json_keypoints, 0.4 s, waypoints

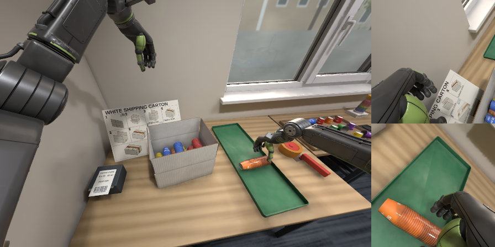R 481 -434 101, -25 -4 -97, 96 15 -25, 65, tips 15 7 124, 21 87 125, 4 87 125, -12 88 122, -28 90 109. L 619 93 504, -5 1 -100, -93 35 5, 46, tips 15 -16 124, 21 -77 125, 4 -77 125, -13 -78 122, -27 -80 109. Base. Head -5 38. Camera 109 -10 618, 79 -6 -61, -8 -100 0
{"right": {"points": [511.0, -429.3, 217.2, 440.4, -440.7, 111.9, 521.8, -428.1, 90.3], "thumb": [15.2, 6.8, 124.2], "index": [21.2, 87.2, 125.3], "middle": [3.8, 86.6, 125.4], "ring": [-12.2, 87.7, 121.5], "little": [-27.8, 89.8, 109.1]}, "left": {"points": [624.1, 91.1, 623.9, 588.0, 104.3, 505.6, 649.3, 81.0, 502.5], "thumb": [15.2, -16.5, 124.4], "index": [20.9, -77.0, 125.2], "middle": [3.8, -77.3, 125.0], "ring": [-12.8, -78.3, 121.6], "little": [-27.2, -80.2, 109.4]}, "base": [0.0, 0.0, 0.000], "head": [-0.082, 0.659]}

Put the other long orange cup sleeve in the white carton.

{"right": {"points": [510.5, -428.9, 146.5, 440.2, -440.4, 41.0, 521.4, -427.9, 19.7], "thumb": [15.5, 7.1, 124.3], "index": [21.2, 87.4, 125.3], "middle": [3.7, 86.4, 125.4], "ring": [-12.2, 87.9, 121.5], "little": [-27.5, 89.2, 109.2]}, "left": {"points": [624.6, 91.4, 623.5, 588.3, 104.6, 505.2, 649.8, 81.3, 502.1], "thumb": [15.4, -16.3, 124.4], "index": [20.9, -77.6, 125.5], "middle": [3.9, -76.9, 125.7], "ring": [-12.8, -78.1, 121.5], "little": [-27.3, -80.1, 109.5]}, "head": [-0.083, 0.659]}
